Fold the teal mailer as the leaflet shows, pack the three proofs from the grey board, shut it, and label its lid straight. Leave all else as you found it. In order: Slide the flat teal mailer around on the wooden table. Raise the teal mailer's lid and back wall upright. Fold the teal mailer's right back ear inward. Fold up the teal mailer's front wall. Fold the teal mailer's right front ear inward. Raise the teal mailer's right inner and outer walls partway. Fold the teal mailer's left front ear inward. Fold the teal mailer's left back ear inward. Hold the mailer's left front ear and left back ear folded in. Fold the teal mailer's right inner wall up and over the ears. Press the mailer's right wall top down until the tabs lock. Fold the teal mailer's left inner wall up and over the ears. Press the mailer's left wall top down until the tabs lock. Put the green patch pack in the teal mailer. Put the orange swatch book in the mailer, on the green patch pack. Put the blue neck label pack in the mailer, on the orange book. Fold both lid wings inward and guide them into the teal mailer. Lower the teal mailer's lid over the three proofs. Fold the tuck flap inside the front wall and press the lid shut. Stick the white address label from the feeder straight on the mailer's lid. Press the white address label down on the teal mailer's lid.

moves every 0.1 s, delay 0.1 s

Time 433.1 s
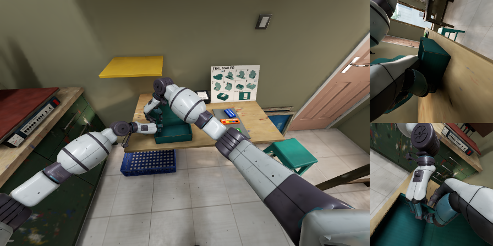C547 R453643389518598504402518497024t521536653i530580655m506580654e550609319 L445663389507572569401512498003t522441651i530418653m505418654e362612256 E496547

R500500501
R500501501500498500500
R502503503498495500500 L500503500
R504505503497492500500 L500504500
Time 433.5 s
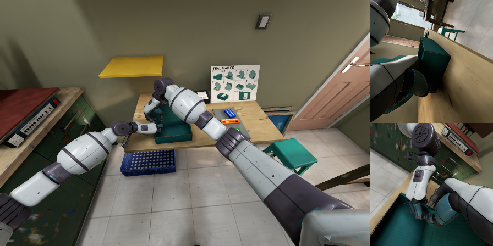C547 R453643389517598505402517496024t521536653i530580655m506580654e550609319 L445663389507572569401512498003t522441651i530418653m505418654e362612256 E496547

R504505504497491500500 L500505500
R504507503498492500500
R503508503498494499500 L500506500
R502509502
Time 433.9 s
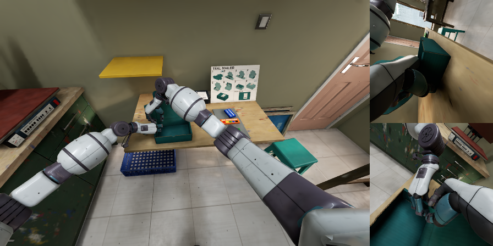C547 R454645391517599504403517484024t521536653i530580655m506580654e548607321 L445663390507571570401512498003t521441651i530418653m505418654e362612256 E496547

R500510502499499500500
R501513501 L500506501
R502516502 Lt503475488m501514494
R502518502i501505501m500503502
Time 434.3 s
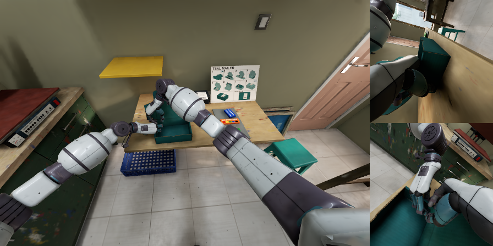C547 R454647391516599503403516481021t521536653i529577654m506578653e547607321 L445663390507571570401512498003t521441650i530418653m505418654e362613257 E496547

R502517502m499505503 L500505501500500500500
Ri501508502
Ri500510503m499508504
R503515502499500497500i500511503m499509504
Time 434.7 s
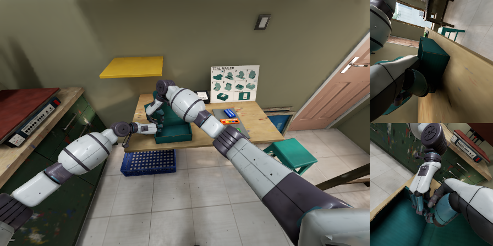C547 R454648392515599504403515480019t521536653i530574653m506576652e547607321 L445663390507571570401512497003t520441650i530418653m505417654e362613257 E496547

R503514502i501512503m499510505 Lt503485493i500510497m501509496
R502512502i501513503m499510505 L500503501t501497499i500502500m500502500
R500508501i501514503m499510505 Lt500501500i500499500m500499500
R499505501i501514503m499511505 L500502500
R499502501i501513503 Lt500500499i500499500m500499500
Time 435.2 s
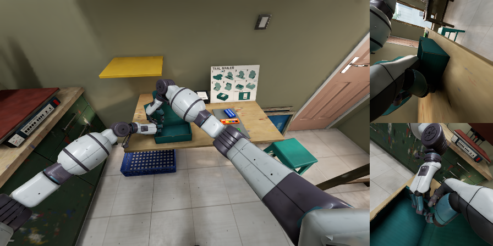C547 R454647391516599504403516480022t521536653i530578654m506579654e547607321 L445664389507571570401512497007t519443651i530416654m505416655e362613256 E496547

R499499501i501512502 Lt501500500i500499500m500499500
R499497500501501499500m500507503 L500500501t501502500i500496500m500496500
R499494499503502500500i500506501 Lt502514501i500491501m500493500
R501492498504503500500i500503501m501501501 Lt502526501i500488501m500490500
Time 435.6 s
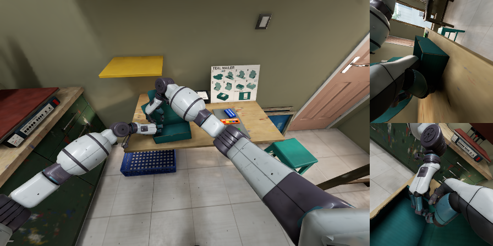C547 R454646390517598505403517481031t521536653i531588656m505587657e548606320 L445663389507571570401512498012t520446651i530414654m505414654e362612255 E496547

R502492499505504501500i499495499m500496498 Lt502529501i500486501m500489500
R502495499505504501500i499491498m500493497 Lt501521501i500489500m501490500
R501498498i499492498m500494497 Lt500510501i500494500m501495500
Ri500495499 Li500499500m500499500
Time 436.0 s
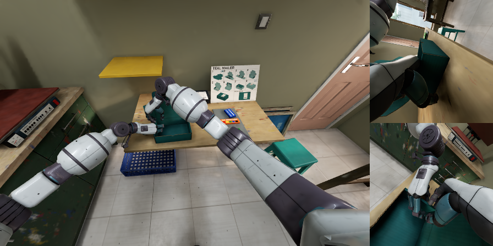C547 R455642390516598511402517487027t521536653i530583655m505583656e551608319 L445663389507571570401512498055t522475653i530398655m506401655e362613256 E496547

Rm500498499 Li500501500m500502500
Li500502500m500503500
Li500502500m500503500
Li500503500m500503500
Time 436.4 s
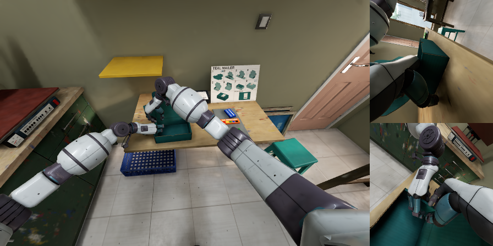C547 R455642390516598511402517487024t521536653i530580654m506580654e552609319 L445663389507571570401512498057t521477653i530398655m506402655e362612255 E496547

Li500503500
Li500503500m500503500
Rt500499500i500502500 Li500503500
Rt500484502i500520500m500510501 Li500503500
Rt499457500i500549494m500536499 Li500503500
Rt499436488i500564484m500558490 Li500503500
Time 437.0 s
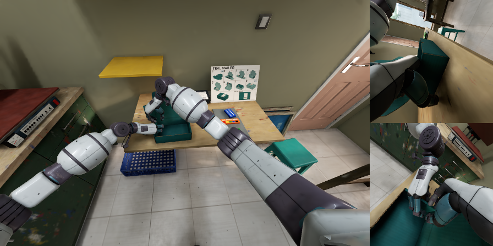C547 R455642390516598511402517487031t521533654i530585655m506582655e552609319 L445663389507571570401512498052t521477653i530404655m506407654e362613255 E496547

Rt499438476i500553480m500566477
Rt498461479
Rt501481486i500516489
R500501500i500508494m500508495
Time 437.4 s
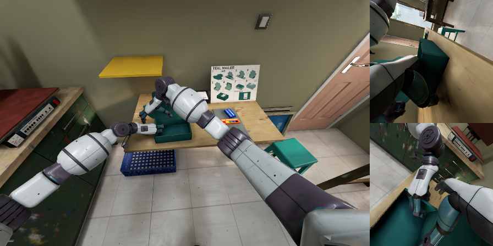C547 R455642390516598511402517487119t520471642i530649639m505646641e552609319 L445663389507571570401512498050t521477653i530406655m506407654e362613255 E496547

hold
Rt501499497
hold
hold
R523495503500500503500t500503502i500497503m500496503 Lt500503500i500498500m500497500
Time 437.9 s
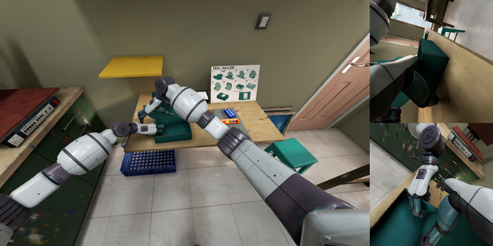C547 R455642390516598511402517487119t521456630i530660631m505660632e552609319 L445664389507571570401512498050t521477653i530406655m506407654e362613255 E496547

R546491505501501506500t500506505i500494506m500493506 Lt500507500i500494500m500494500
R559493506501501507500t500508509i500490509m500490509 Lt500510500i500491500m500491500
R559498504501500506500t500511510i500489510m500489510 Lt500511500i500489500m500489500
R558500504500500504500t500511509i500489509m500489509 Lt500509500i500491500m500491500
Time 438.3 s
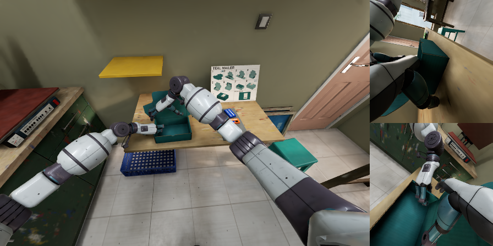C547 R473640392508599512401510488119t521463637i530652638m505652639e565612316 L445664389507571570401512498065t521485653i530399655m506399655e362613255 E496547

R557501503500500503500t501505505i500498501m500499500 Lt500506500m500494500
R557501501500500503500t500509504i500493502m500497499 L499500500
R558503499500500503500t500494496i500498502m500498502 L501498500499499501500
R558503498500500502500t500497497 L505492500497497504500
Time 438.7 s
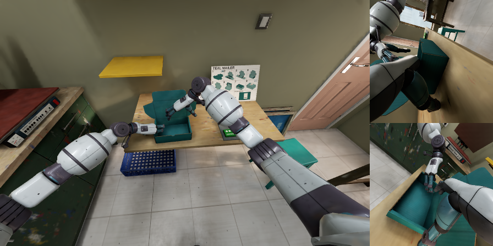C547 R498640393503599513401504488119t521473645i530643643m505646643e585615309 L445664389507572569401512497079t521492653i530392655m506392655e362613255 E496547

R557503496500500502500t500498498 L507487501495495506500
R555504493499501502500 L508481501491494506500
R551506488499501502500t500504502i500499500m500499500 L508478500488494506500
R543509478500500501500t500510505i500492503m500495501 L505473499485496504500
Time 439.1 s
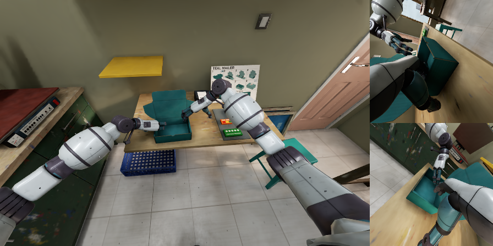C547 R521641391499599513401501489119t522471642i530643646m505644647e601616300 L448657389497578562401504490080t521492653i530392655m506392655e362610260 E496547

R536512466t502501502i500500499m501500500 L501473496483498501500
R530514457500500500500t500499500i500502499m500501500 L494472493484499499500
R527515454500500501500 L485474491485500499500
R525516452 L471477488489501499500
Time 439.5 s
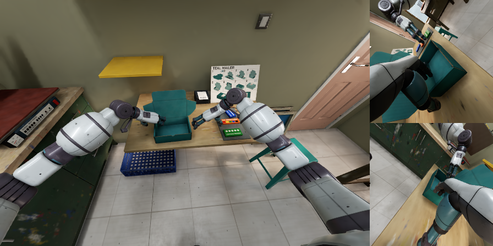C547 R536647375498599514401500489119t522474645i530642646m506643647e617619285 L447646386494590543401500487080t521492653i530392655m506392655e363604268 E496547

R524515455499500501500 L458480485493502499500
R516511469 L451483482495502499500
R507505486 L448483482495502499500e474477478
R502502497 L447484483496503499500e475476477
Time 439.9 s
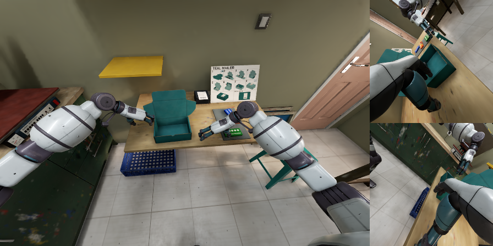C547 R545652360497599514401498489119t521473644i530643645m506643647e630620268 L430637379496594534401500489080t521492653i530392655m506392655e354596265 E496547

L447484484496503499500
L448484483496502500500
L448483482496502500500
L448482482496502500500
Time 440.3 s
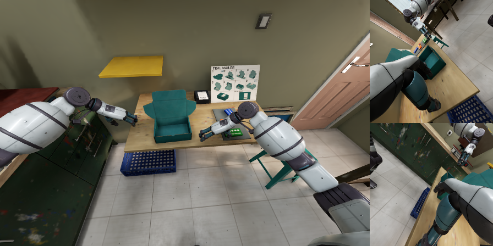C547 R545652359497599514401498489119t521473644i530643645m506643647e631619266 L408630371498596529400500493080t521492653i530392655m506392655e345586254 E496547

L451484484497502500500
L470491490498502500500
L489498496
L499501500499500500500
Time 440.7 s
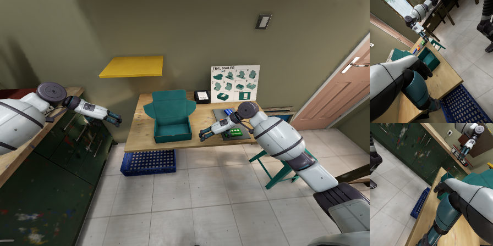C547 R545652359497599514401498489119t521473644i530643645m506643647e631619267 L392625365499596527400500496080t521492653i530392655m506392655e340579247 E496547

hold
hold
L500500500
R499499500 L500499500
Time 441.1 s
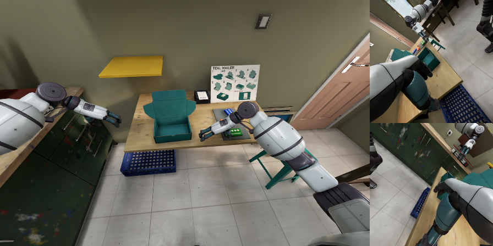C547 R545652359497599513401498489119t521473644i530643645m506643647e630619267 L392625365499597526400500495080t521492653i530392655m506392655e339579247 E496547

R499499500
R500499500 L500499501
hold
hold
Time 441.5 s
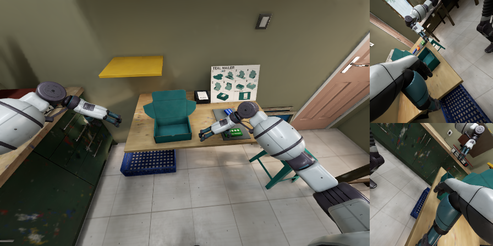C547 R545652359497599513401498489119t521473644i530643645m506643647e630619267 L392624365499597526400500495080t521492653i530392655m506392655e339579247 E496547

hold
B501498500
B503494500
B506488500
B509481500
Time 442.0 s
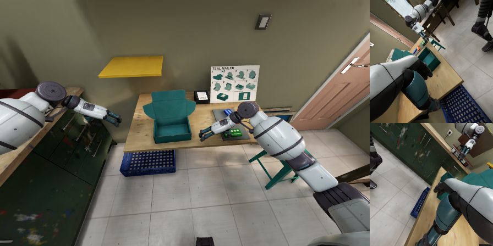C547 R545651359497599514401499489119t521473644i530643645m506643647e631619267 L392624365499597526400500495080t521492653i530392655m506392655e340579247 E496547

B512474500
B514470500
B515467500
B516466499
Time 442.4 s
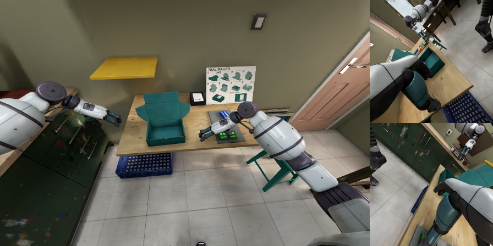C547 R545652359497599514401498489119t521473644i530643645m506643647e629619266 L392624365499597526400500495080t521492653i530392655m506392655e338579246 E496547

B516466499
B516467500
B515469500
B513472500
